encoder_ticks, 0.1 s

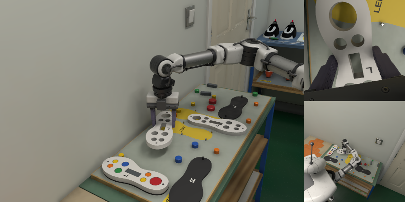R joints 8 97 -89 92 -82 90 -53, 665 343 84, 0 1 -100, -67 -74 0, 61. Torso joints 571. Base. Camera -97 833 623, 78 -45 -44, -53 -85 -5
2136,3157,1035,3099,1111,3076,1442,61,571,0,0,2048

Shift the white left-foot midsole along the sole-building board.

2082,3157,1036,3061,1110,3083,1362,54,571,0,0,2048
